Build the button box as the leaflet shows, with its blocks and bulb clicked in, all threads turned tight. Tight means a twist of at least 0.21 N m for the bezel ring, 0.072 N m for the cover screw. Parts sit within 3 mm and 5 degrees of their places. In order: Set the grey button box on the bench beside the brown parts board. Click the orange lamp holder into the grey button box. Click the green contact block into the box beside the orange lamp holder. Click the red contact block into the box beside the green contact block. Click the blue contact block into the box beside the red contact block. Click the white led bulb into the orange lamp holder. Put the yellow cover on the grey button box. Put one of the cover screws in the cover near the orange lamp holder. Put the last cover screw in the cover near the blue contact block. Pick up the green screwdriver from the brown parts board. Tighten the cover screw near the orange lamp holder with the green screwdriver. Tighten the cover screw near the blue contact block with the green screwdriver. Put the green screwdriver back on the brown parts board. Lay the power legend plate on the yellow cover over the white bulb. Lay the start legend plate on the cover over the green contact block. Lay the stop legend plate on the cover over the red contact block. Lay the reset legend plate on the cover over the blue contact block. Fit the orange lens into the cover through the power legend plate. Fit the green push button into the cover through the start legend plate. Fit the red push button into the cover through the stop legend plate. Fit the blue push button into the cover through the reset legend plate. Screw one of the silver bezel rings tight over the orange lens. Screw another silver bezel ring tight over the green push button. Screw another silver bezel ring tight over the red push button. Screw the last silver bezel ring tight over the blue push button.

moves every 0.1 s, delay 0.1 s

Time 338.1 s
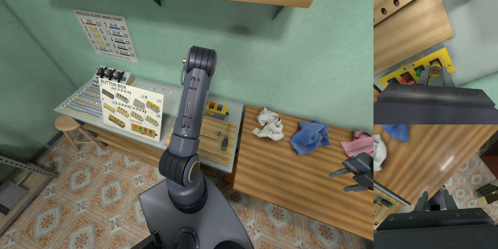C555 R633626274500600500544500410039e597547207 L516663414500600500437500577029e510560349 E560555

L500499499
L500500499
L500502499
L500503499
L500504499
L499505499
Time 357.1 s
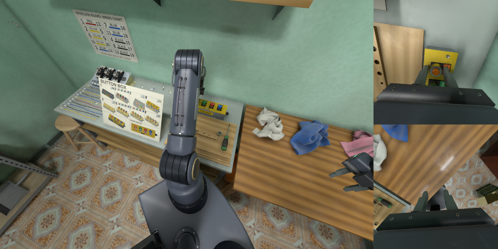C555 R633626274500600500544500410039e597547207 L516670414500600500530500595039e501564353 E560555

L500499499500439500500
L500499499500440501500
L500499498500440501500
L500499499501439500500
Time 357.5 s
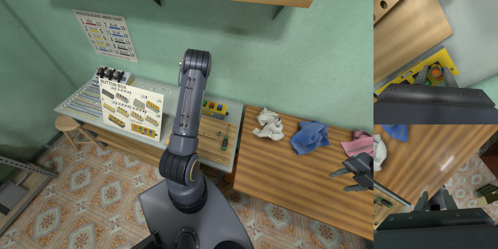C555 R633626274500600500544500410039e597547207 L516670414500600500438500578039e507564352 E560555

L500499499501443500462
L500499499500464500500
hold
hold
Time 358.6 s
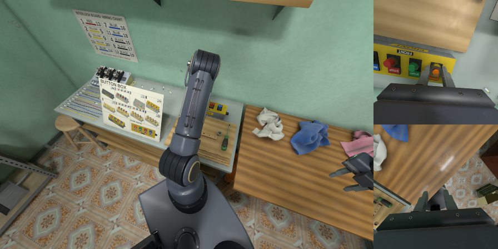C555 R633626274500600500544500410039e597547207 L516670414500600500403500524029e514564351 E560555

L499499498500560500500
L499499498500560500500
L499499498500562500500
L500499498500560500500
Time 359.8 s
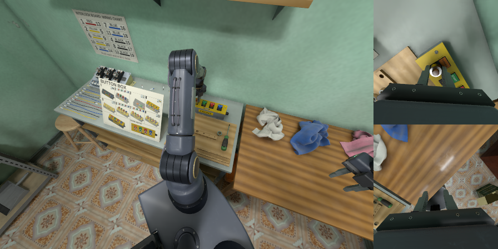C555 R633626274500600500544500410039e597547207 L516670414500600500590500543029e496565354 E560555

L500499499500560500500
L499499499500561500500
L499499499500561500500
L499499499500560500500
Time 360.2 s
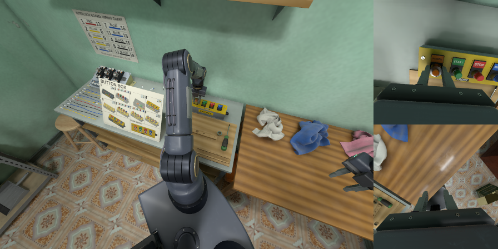C555 R633626274500600500544500410039e597547207 L516670414500600500592500461029e491566355 E560555

L499499499500559500500e486508504
L500499499500560500500
L500499499500561500500
L500499499500560500500
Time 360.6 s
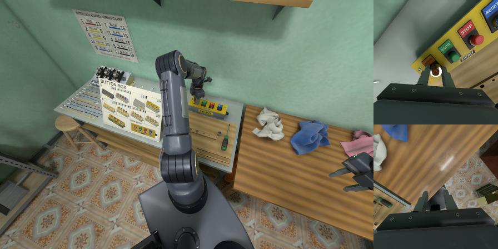C555 R633626274500600500544500410039e597547207 L516670414500600500541500409029e485568356 E560555

L500499499500560500500
L500499499500559500500
L500499499500559500500e488509503
L500499499500560500500
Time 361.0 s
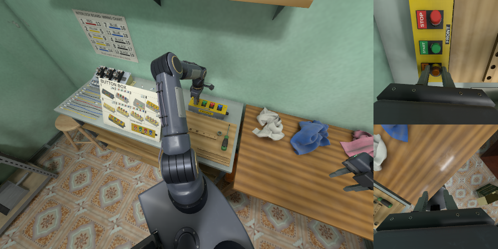C555 R634626274500600500544500410039e597547207 L516670414500600500448500415029e481571357 E560555

L500499499500560500500
L500499499500561500500
L500499499500560500500
L500499498500556500500
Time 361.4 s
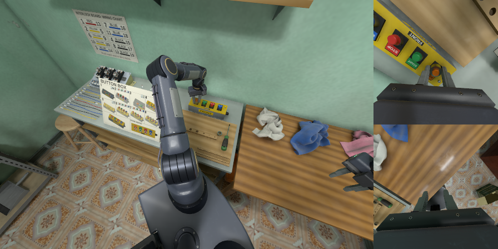C555 R634626274500600500544500410039e597547207 L516671414500600500401500483029e476574358 E560555

L500499498500537500500e493507502
L500499498500514500500
hold
hold
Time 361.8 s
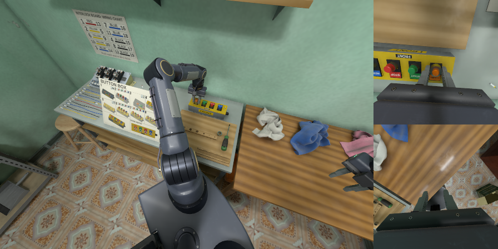C555 R634626274500600500544500410039e597547207 L516671414500600500407500536029e474577358 E560555

L500500498500509500500
L500501498500517500500
L500502498500514500500
L500502498500507500500
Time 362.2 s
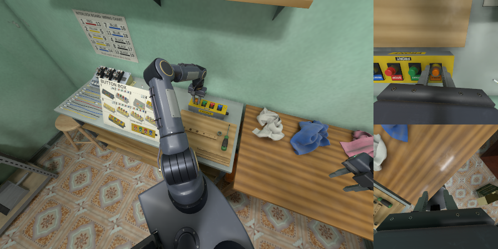C555 R634626274500600500544500410039e597547207 L516671414500600500411500546029e473577358 E560555

hold
hold
L500500498
L500499498500501500510
L500499498500501500509
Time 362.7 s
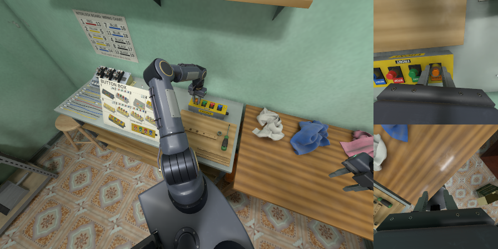C555 R634626274500600500544500410039e597547207 L516671414500600500414500550029e473577359 E560555

hold
hold
hold
hold
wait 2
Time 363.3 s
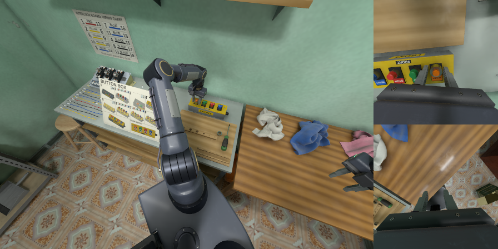C555 R634626274500600500544500410039e597547207 L516671414500600500414500551038e473577358 E560555

L499489499
L500478498500498500500e497492495
L504466492500491500500e498483490
L508462484500483500500e501475486
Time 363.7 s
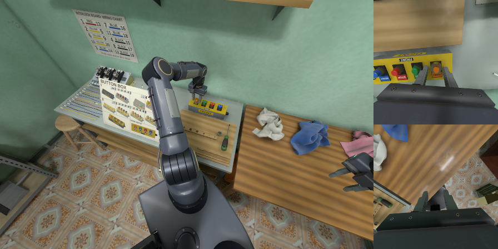C555 R634626274500600500544500410039e597547207 L516665414500600500413500549038e472575357 E560555

L515468475500473500500
L519481469500465500504
L522493464500459500500
L524497461500455500500
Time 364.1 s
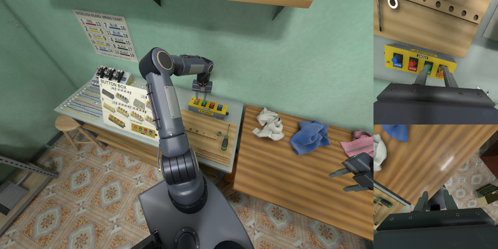C555 R634626274500600500544500410039e597547207 L523655404500600500401500510038e474564351 E560555

L525499458500453500500
L526499457500452500500
L526499457500451500500
L526499457500451500500e515487490
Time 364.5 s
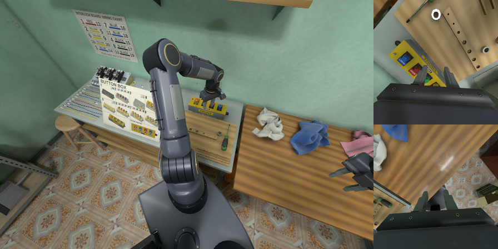C555 R634626274500600500544500410039e597547207 L532655389500600500411500454042e481555346 E560555

L526499457500450499500
L524499459500452499500
L524501461499454500500
L521506465499459500500
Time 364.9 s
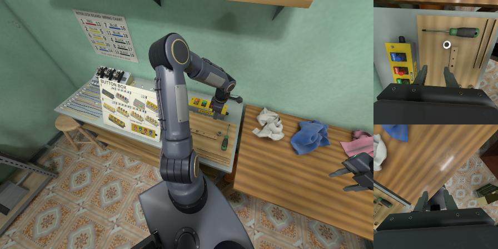C555 R633626274500600500544500410039e597547207 L544655370500600501469501405042e487549341 E560555

L518518470500466500500
L514528476500473500500
L508534485500483500500
L503535493
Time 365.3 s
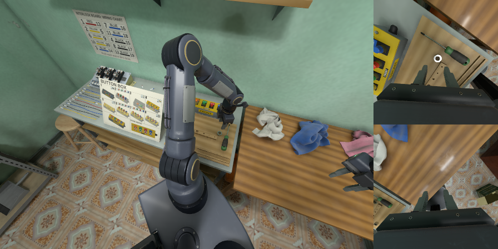C555 R633626274500600500544500410039e597547208 L551661360500600500510500400042e496550341 E560555

L500529498500498499500
L499522499
L499511499
hold
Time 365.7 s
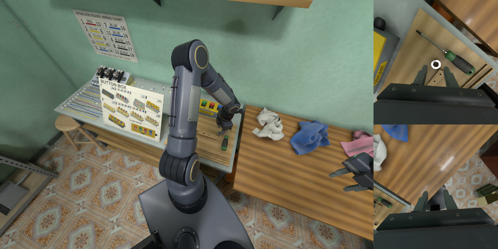C555 R633626274500600500544500410039e597547207 L551675358500600500517500401042e502555346 E560555

L500499499
hold
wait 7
L499509499
L499519499
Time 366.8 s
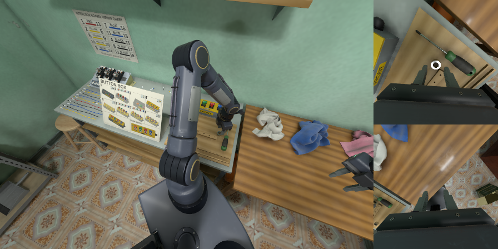C555 R633626274500600500544500410039e597547207 L551675358500600500516500401042e502556347 E560555

L500524499e510517512
L500520500
L499512499
L499504499
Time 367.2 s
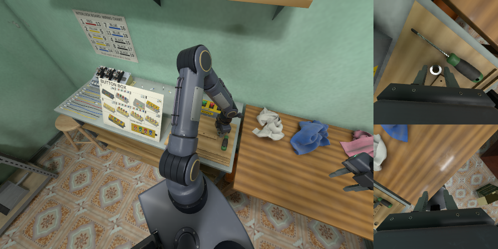C555 R633626274500600500544500410039e597547207 L551683358500600500517500401042e506561351 E560555

hold
L500499499500500500460
L500499499500500500460
L500499499500500500460
hold
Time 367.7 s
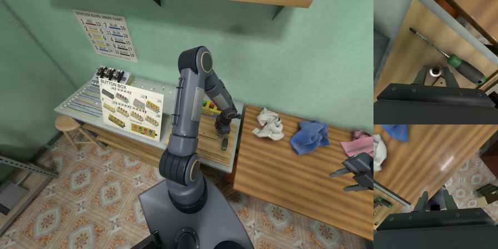C555 R633626274500600500544500410039e597547207 L551685358500600500516500401042e506562351 E560555

L499499499500500500466
hold
hold
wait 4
L500490500
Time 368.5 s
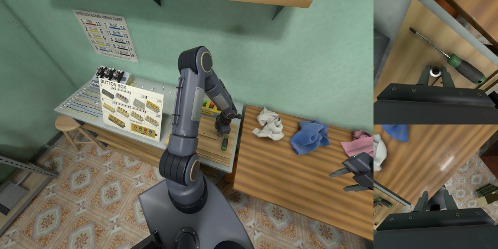C555 R633626274500600500544500410039e597547207 L551684358500600500516500401029e506562351 E560555

L500479500
L499464499
L499454499500499500500
L498447502500493500500
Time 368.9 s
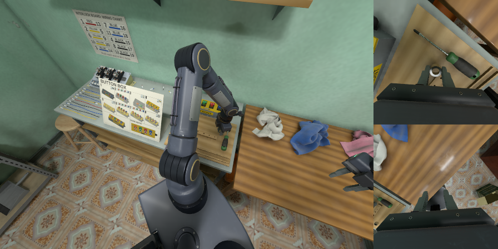C555 R633626274500600500544500410039e597547207 L551677358500600500516500401029e503557348 E560555

L496448507500484500500
L494462513500474500500
L492478516500467500500
L491489519500462500500
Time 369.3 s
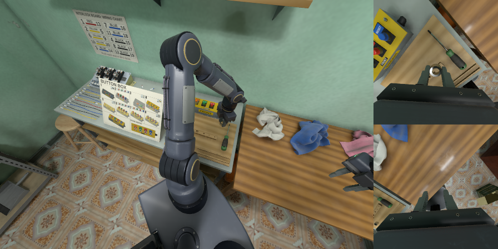C555 R633626274500600500544500410039e597547208 L550659360501600500531500405029e495547339 E560555

L491495520500460500500
L491499520500458500500e501503504
L490500522500455500500
L489499523500454500500
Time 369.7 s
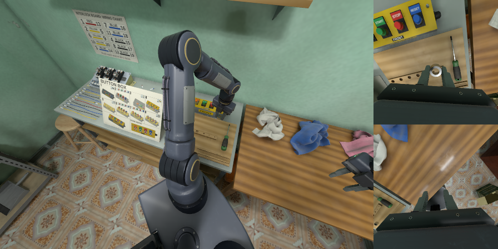C555 R633626274500600500544500410039e597547207 L547655369500600500581500441029e495546337 E560555

L489499523500453500500
L489499522500454500500
L489500522501454500500
L489499523501452500500
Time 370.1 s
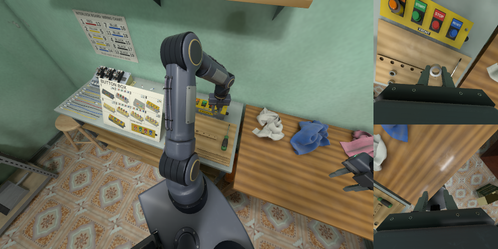C555 R633626274500600500544500410039e597547207 L542655379500600499600500503029e496547338 E560555

L489499523501452500500
L490499523500453500500
L490499522500454500500e505507507
L489499523500453500500
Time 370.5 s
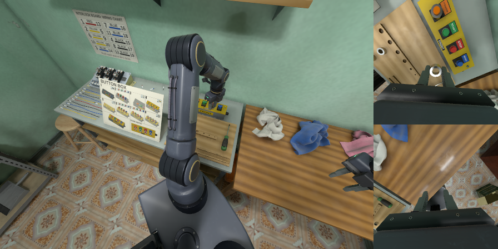C555 R633626274500600500544500410039e597547207 L539655388500600500581500559029e499549340 E560555

L488499523501452500500
L490499522501455500500
L491499521501456500500
L491500520500459500500
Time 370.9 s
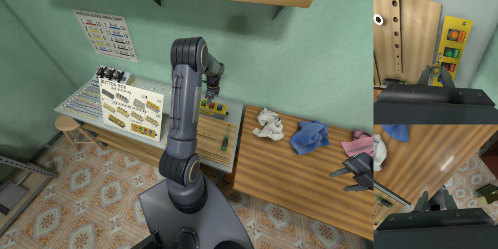C555 R633626274500600500544500410039e597547207 L534655399500600500519500598029e502551342 E560555

L491502518500462500500
L491508517501464500500
L492513515501467500500
L495517510501477500500
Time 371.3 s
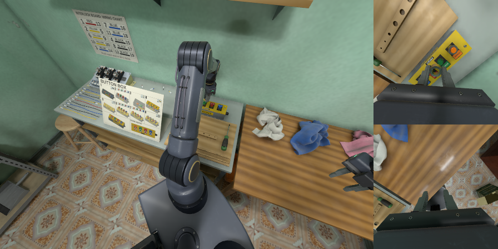C555 R633626274500600500544500410039e597547207 L531656406500600500470500595029e506555345 E560555

L498517504
L499510500500498500500
hold
hold
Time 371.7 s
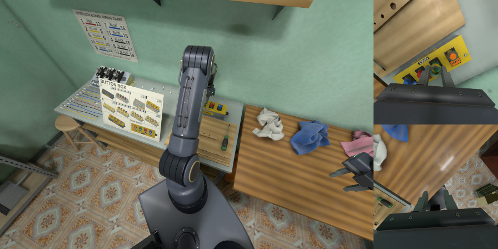C555 R633626274500600500544500410039e597547207 L529663410500600500446499584029e508559348 E560555

L500499498
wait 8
L500500498
L499502498
L499504499
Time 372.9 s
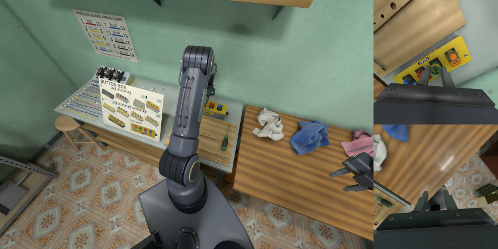C555 R633626274500600500544500410039e597547207 L529663410500600500446500584029e508559349 E560555

L499505499e498504504
L500505499
L500504498
L500504499
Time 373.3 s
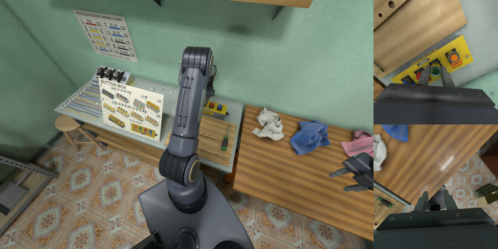C555 R633626274500600500544500410039e597547207 L529665410500600500445500584029e508560350 E560555

L500505499
L499505499
L499505499
L499499499
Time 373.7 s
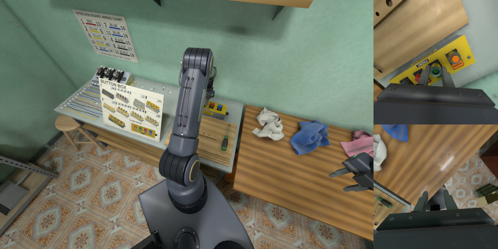C555 R633626274500600500544500410039e597547207 L529668410500600500446500584029e508561350 E560555

hold
hold
hold
hold
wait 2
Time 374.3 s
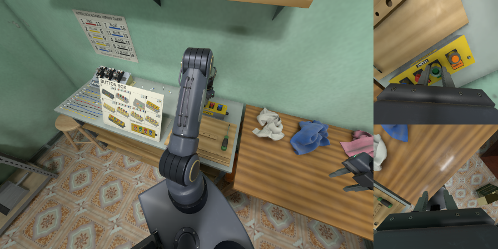C555 R633626274500600500544500410039e597547207 L529668410500600500446500584029e508561350 E560555

L500499499
hold
L500500499
L499500499
hold
L498500498
hold
L499500497
L500500497
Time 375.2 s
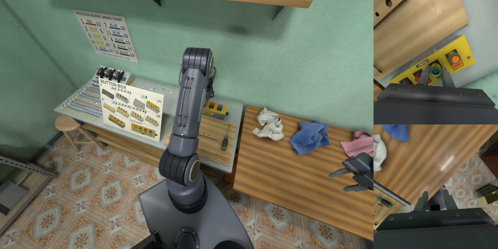C555 R633626274500600500544500410039e597547207 L529668410500600500446500584029e508561350 E560555

L501500498
hold
L501499500
L500499500
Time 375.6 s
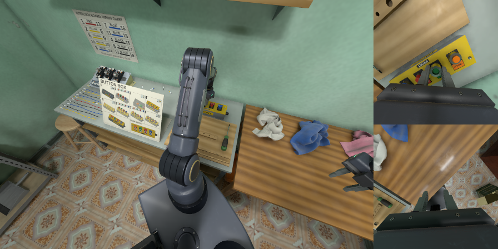C555 R633626274500600500544500410039e597547207 L529668409500600500446500584029e508561350 E560555

hold
L499500499
hold
L498500498
hold
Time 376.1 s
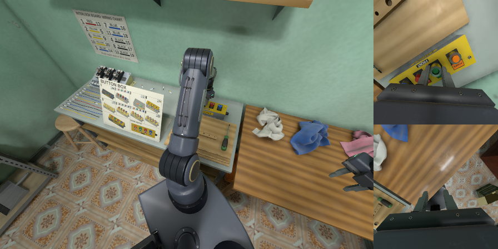C555 R633626274500600500544500410039e597547207 L529668410500600500446500584029e508562351 E560555

hold
hold
L500499499
L500501499
L500502499
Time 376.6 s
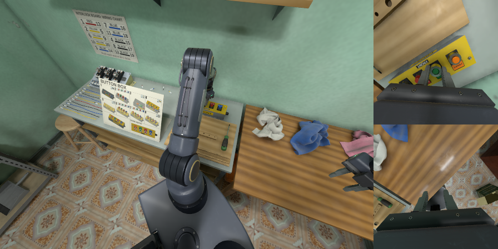C555 R633626274500600500544500410039e597547207 L529668410500600500446500584029e508562351 E560555

L500502499
L500502499
hold
hold
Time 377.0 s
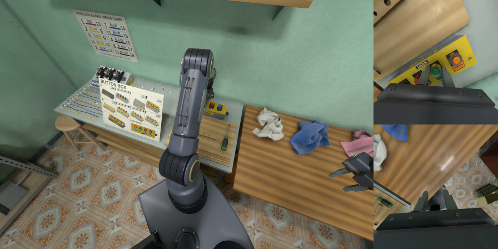C555 R633626274500600500544500410039e597547207 L529669410500600500446500584029e508562351 E560555

L500500499500504500500
L500500499500524500500
L500500499500545500500
L500500499500558500500
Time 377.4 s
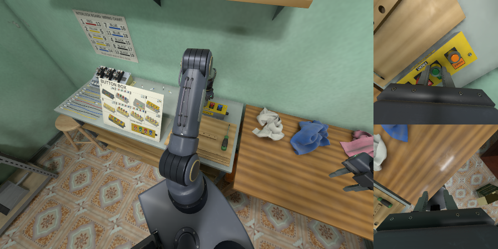C555 R633626274500600500544500410039e597547207 L529670410500600500464500593029e508562351 E560555

L500500499500561500500
L500500499500561500500
L500500499500561500500e483506506
L500500499500560500500
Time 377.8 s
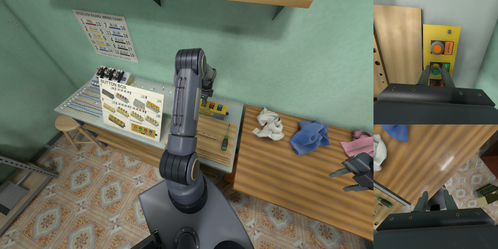C555 R633626274500600500544500410039e597547207 L529670410500600501546499589029e503563353 E560555

L500500499500560500500
L500500499499560500500
L500500499500560500500
L500500499500561500500
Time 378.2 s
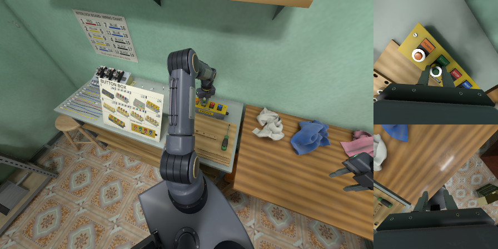C555 R634626274500600500544500410039e597547207 L529669410501600500597500524029e496565355 E560555

L500500499500560500500
L500500499500561500500e486509506
L500500499500560500500
L500500499500559500500
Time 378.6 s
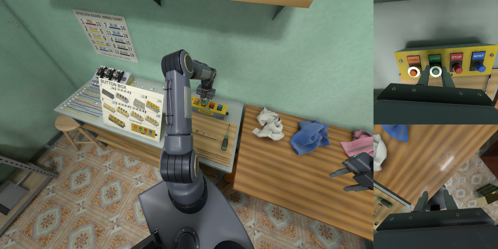C555 R634626274500600500544500410039e597547207 L529670410500600500582499443029e491567356 E560555

L500500499500560500500
L500500499500561500500
L500500499500560500500
L500500499500559500500e488511505
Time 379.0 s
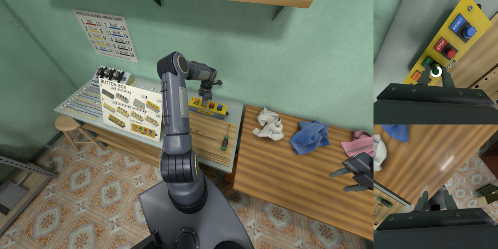C555 R634626274500600500544500410039e597547207 L529670410500600500511500401029e487570358 E560555

L499500499500560500500
L499500499500561500500
L499500499500559500500
L500500499500560500500
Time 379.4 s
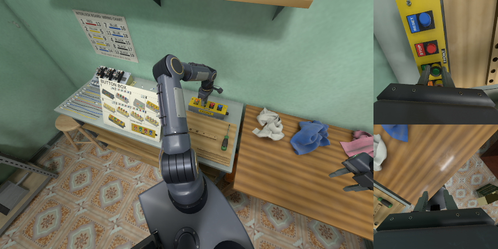C555 R634626274500600500544500410039e597547207 L529670410500600500433500426029e482574359 E560555

L500500499500560500500
L500500499500560500500e490512504
L499500499500560500500
L499500499500561500500
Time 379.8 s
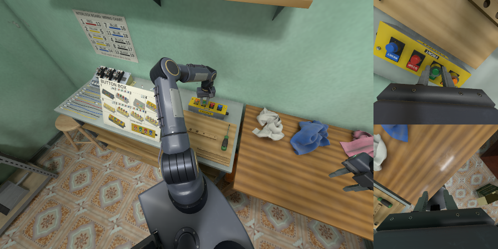C555 R634626274500600500544500410039e597547207 L529670409500600500400500501029e479577360 E560555

L500500499500556500500
L500500499500537500500
hold
hold
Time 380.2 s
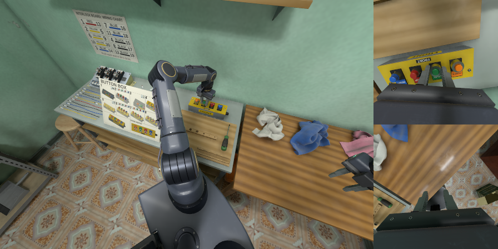C555 R634627274500600500544500410039e597547207 L529670410500600500420500560029e476580361 E560555

hold
L500500499500500500510
hold
hold
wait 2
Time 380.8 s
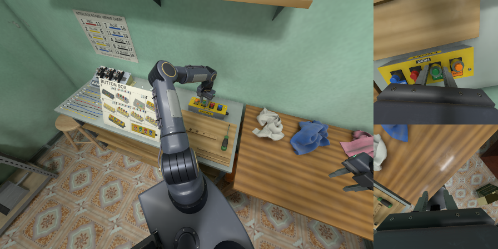C555 R634627274500600500544500410039e597547207 L529670410500600500421500561039e476580361 E560555

hold
L499498499500486500500
L499499499500464500500e503498499
L500499499500447500500
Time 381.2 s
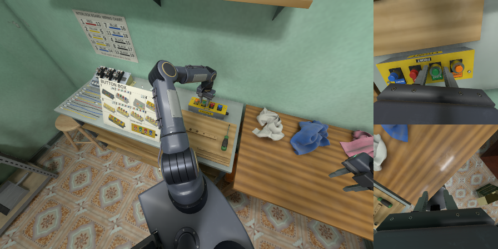C555 R634626274500600500544500410039e597547207 L529670410500600500413500549039e476580361 E560555

L500499499500441500500
L500498499501438500500
L500499498501439500500e508492498
L500498498500438500500
